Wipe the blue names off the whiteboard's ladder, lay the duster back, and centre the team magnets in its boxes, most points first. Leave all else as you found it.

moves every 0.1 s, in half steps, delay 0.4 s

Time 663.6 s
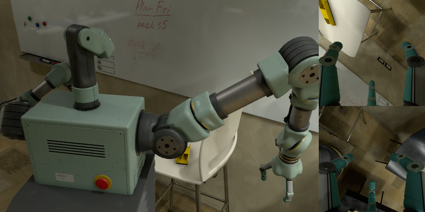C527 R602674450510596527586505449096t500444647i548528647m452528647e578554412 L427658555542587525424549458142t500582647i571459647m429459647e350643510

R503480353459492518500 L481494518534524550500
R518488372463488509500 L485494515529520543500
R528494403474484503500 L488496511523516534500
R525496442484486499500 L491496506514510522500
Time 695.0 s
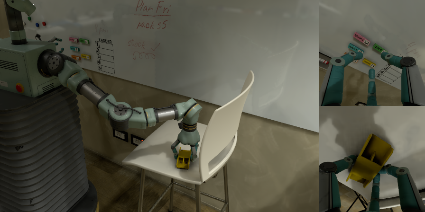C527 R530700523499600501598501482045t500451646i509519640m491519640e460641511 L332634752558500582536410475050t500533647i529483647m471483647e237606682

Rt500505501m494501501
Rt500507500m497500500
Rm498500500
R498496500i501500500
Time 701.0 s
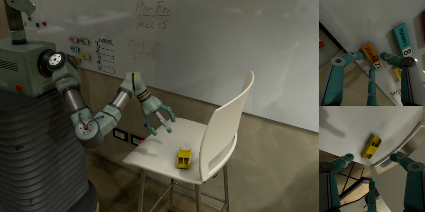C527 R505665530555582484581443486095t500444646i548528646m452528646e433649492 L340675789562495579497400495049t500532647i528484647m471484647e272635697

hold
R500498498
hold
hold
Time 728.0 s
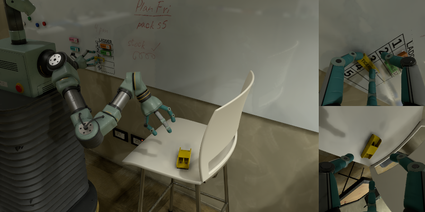C527 R505665530555582484581443486095t500444646i548528646m452528646e433649492 L388658757570485570492401487050t500533646i528484647m470484647e283646695

L531494482i498500500
L522494487m501498500
L515494491m500498500
L507496496
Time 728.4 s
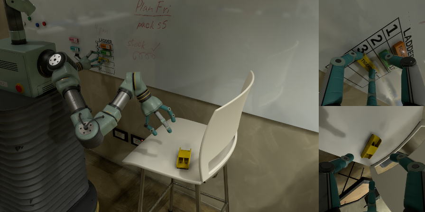C527 R505665530555582484581443486095t500444646i548528646m452528646e433649492 L396657751570485570492401487050t500533646i528484646m471483647e289648695

hold
Lm499498501
Lm498499501
hold
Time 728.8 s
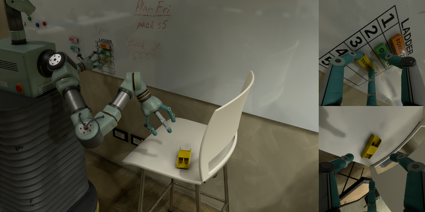C527 R505665530555582484581443486095t500444646i548528646m452528646e433649492 L401657748570485570492401487050t500533646i529484647m472483647e292649695

hold
L495496497m498499501
L489500494
L487514484502496498500m498499501
L493528477503490493500i498500499m500501500
L513534471506480489500i500500499
L531530473507472484500i502500500
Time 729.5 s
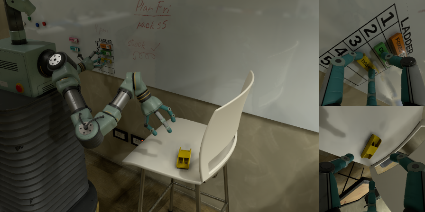C527 R505665530555582484581443486095t500444646i548528646m452528646e433649492 L401657748570485570492401487050t500533646i528484647m472483647e293649695

L538520488507476486500
L533508504504482491500
L519494513
L508486509
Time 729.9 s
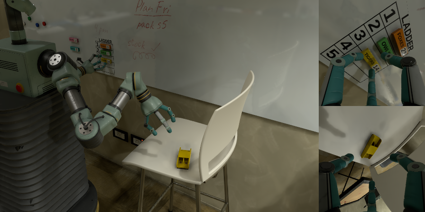C527 R505665530555582484581443486095t500444646i548528646m452528646e433649492 L401661745564481574489402484049t500533646i527484646m471483647e294654692

L501476504
L498472500
L498472500m500502499
L498480500
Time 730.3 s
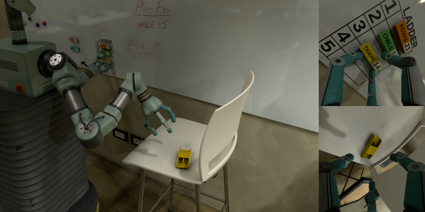C527 R505665530555582484581444486095t500444646i548528646m452528646e433649492 L406663745555476580486403480050t500533646i528484646m471483647e305661687

hold
hold
hold
Lm501502500
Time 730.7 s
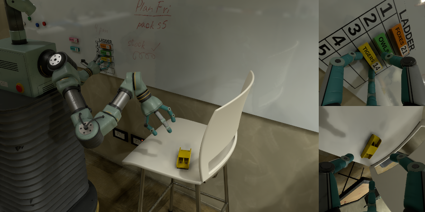C527 R505665530555582484581443486095t500444646i548528646m452528646e433649492 L406659745555476580486403480051t500533646i528483646m471482647e306660688

Lm501503500
hold
L495498497i501501501
L490498490
L477496486
L457492488500502500500i500501500e456492507
L430480508500504502500
L403468537498506502500i499500499m500499500
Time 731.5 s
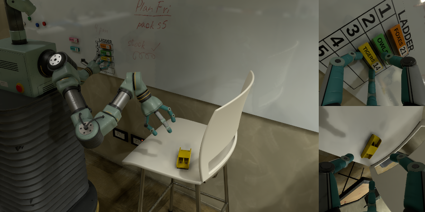C527 R505665530555582484581443486095t500444646i548528646m452528646e433649492 L406659745555476580486403480050t500533646i529483647m471483647e305660688

L385456566497508505500
L375452578497508505500
L374448582499508504500e386424521
L375450580498508502500
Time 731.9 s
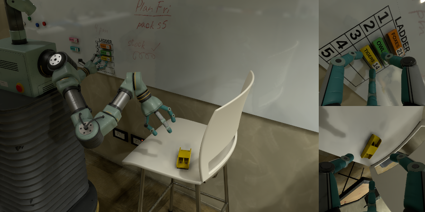C527 R505665530555582484581443486095t500444646i548528646m452528646e433649492 L401658744556476579486403480050t500533646i529484647m472485647e299659689

L376448582498510502500
L376450582497510505500
L374448582497508505500
L374450582497508505500e428442488
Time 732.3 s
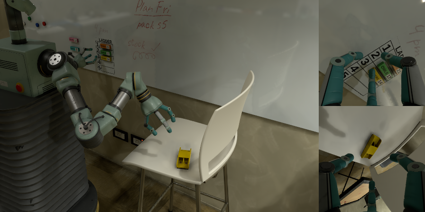C527 R505665530555582484581443486095t500444646i548528646m452528646e433649492 L381651756560479577488402482050t500533646i528484646m472484647e279649693

L377452579497508505500e440450487
L381454577497508505500e453452491
L394458570497506505500e469456496
L420466561498504502500e489458504
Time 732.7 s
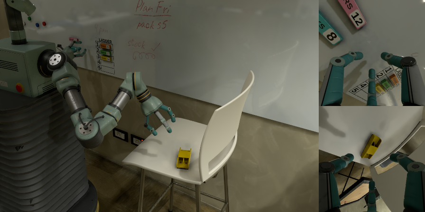C527 R505665530555582484581443486095t500444646i548528646m452528646e433650492 L361643770565481574489402484050t500533646i528484646m472484647e263637693

L452474548498504502500e506466511
L482486532e517482513
L498492519e516492511
Le511498506
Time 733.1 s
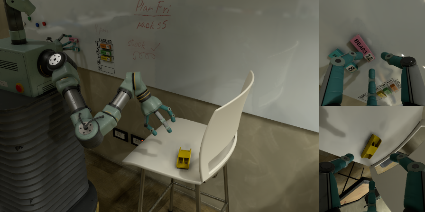C527 R505665530555582484581443486095t500444646i548528646m452528646e433650492 L341635784568484571491401486050t500533646i528484646m472484647e254629691

hold
hold
hold
hold
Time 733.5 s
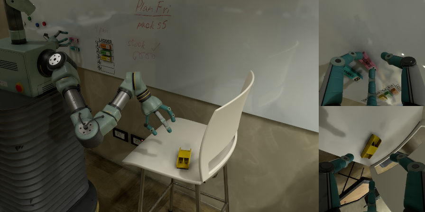C527 R505665531555582484581443486095t500444646i548528646m452528646e433649492 L335633791570485570492401487050t500533646i528484646m472484647e255624693

hold
L505498503500500498500
L510500508
L513500512
L512498510
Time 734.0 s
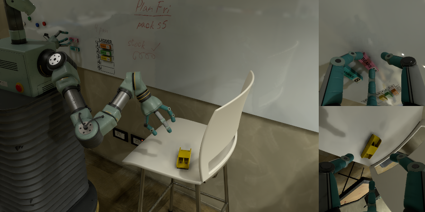C527 R505665531555582484581443486095t500444646i548528646m452528646e433649492 L335632791570485570492401487050t500533646i528484646m472484647e255624693

L509496506
L507496503
L506496501
L507496496
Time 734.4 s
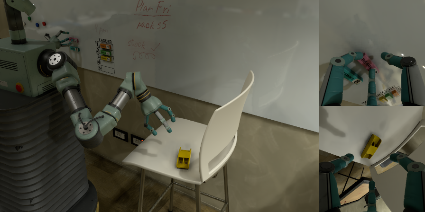C527 R505665530555582484581443486095t500444646i548528646m452528646e433649492 L337633793570485570491401488050t500533646i528484646m472484647e258625694

L511496494i500499500m499499501
L516496491
L526496485i498499500m497499501
L534494477
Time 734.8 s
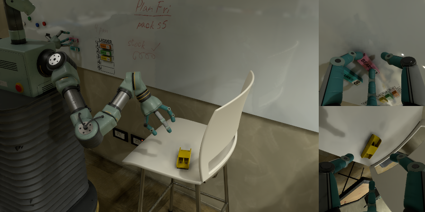C527 R505665530555582484581443486095t500444646i548528646m452528646e433649492 L337633793570485570491401488050t500533646i529484646m472484646e259624695

L545494471
L551494468m498498501
L556494464i498501500m498498502
L556494462i497501500
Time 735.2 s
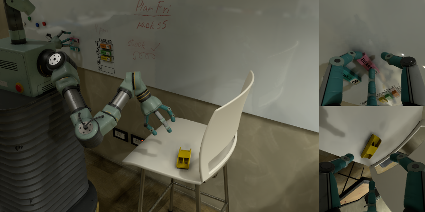C527 R505665531555582484581443486095t500444646i548528646m452528646e433649493 L340633791570485570491401488050t500533646i530483647m472484646e259625694

L558494462
L560494462m499497502
L560494462i495501499
L558492462m500496501
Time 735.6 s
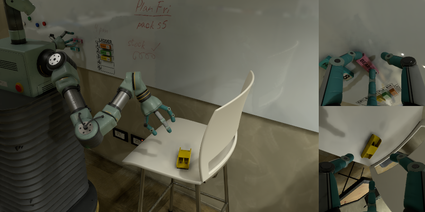C527 R505665530555582484581443486095t500444646i548528646m452528646e433649492 L347632786570485570491401488051t500533646i530483647m471485646e259629694

L558494464
L556494464i495501499
L558494462m501498500
L558492462i495501499
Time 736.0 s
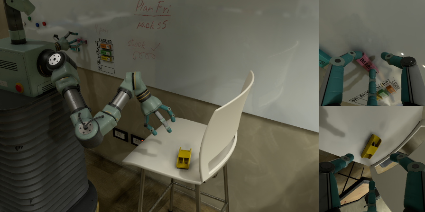C527 R505665530555582484581443486095t500444646i548528646m452528646e433649492 L356632779570485570491401488052t500533646i530483647m470484647e261631694

L558494462
L558494462m500499501
L556494462i495501499
L552494465i495501499
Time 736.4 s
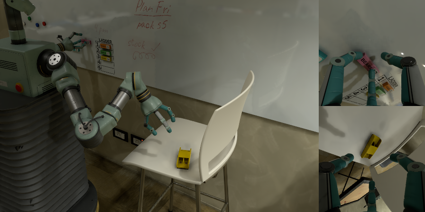C527 R505665530555582484581443486095t500444646i548528646m452528646e433649492 L365632773570485570491401488051t500533646i529483647m471483647e264630696

L547494468m500499501
L538494476
L527494482
L516496491
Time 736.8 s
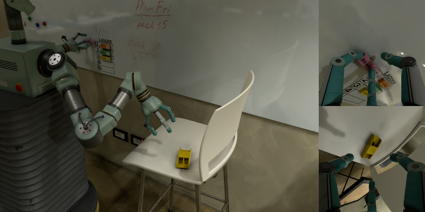C527 R505665530555582484581443486095t500444646i548528646m452528646e433649492 L374631767570485570491401488050t500533646i529484647m471483647e269630697

L511496494
Li498500499
Li498499499
hold
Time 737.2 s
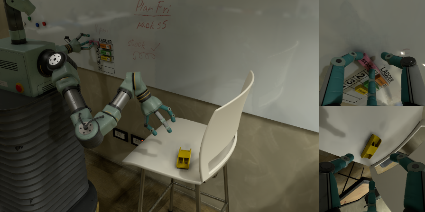C527 R505665530555582484581443486095t500444646i548528646m452528646e433649492 L380631763570485570491401488050t500533646i528484647m471483647e273630698

Li498499500m499499500
Li499499500
hold
L500498498
L493500495
L488504490500498500500m498499501
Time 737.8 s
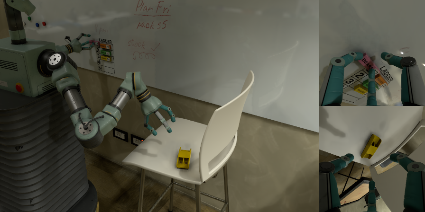C527 R505665530555582484581443486095t500444646i548528646m452528646e433649492 L381631763570485570491401488049t500533646i528484646m472483646e273630699

L488516482496494501500
L497524476493488504500i500500501m500501500
L516524476485480507500i501501500
L533518481480474512500
L541508492482476512500i501500500
L536506505487482509500i499501500m502501499
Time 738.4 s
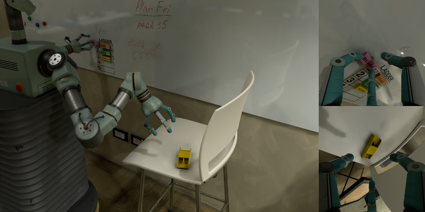C527 R505665530555582484581443486095t500444646i548528646m452528646e433649492 L380632762569485571491401488050t500533646i527483646m471483647e272631698

L522506510t500493498i491506497m511506496
L508510511t500499500i499501500m502501500
L501518506t500491497i489507496m511506496
L498528502t500501501i503498502m497498502
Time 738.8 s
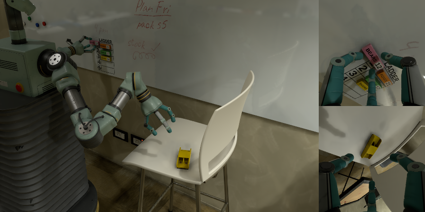C527 R505665530555582484581443486095t500444646i548528646m452528646e433649492 L384636759560496580498400496050t500533646i528484646m471484647e279631700

L498538502
L498542500t500502502i506496502
L498542500t500500501m497498501
L498542500
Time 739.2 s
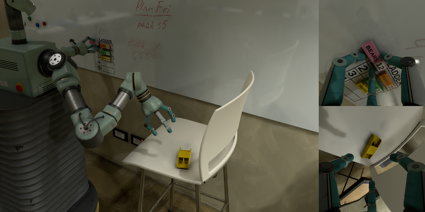C527 R505665530555582484581443486095t500444646i548528646m452528646e433649492 L387638760557499582499400499040t500530646i523487645m477487645e284631700

L498542498
L498542498t500497499
L498544500
L498542500t500496499
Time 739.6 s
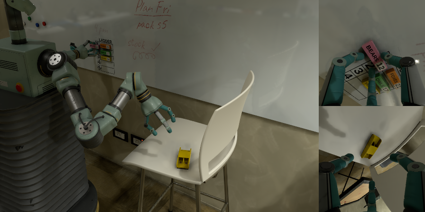C527 R505665530555582484581443486095t500444646i548528646m452528646e433649492 L387644761557499582499400499046t500533647i526485647m474485647e285635699

L498544500t500496499e507518495
L498542498t500496499
L498542498t500496499
L498542498t500496499
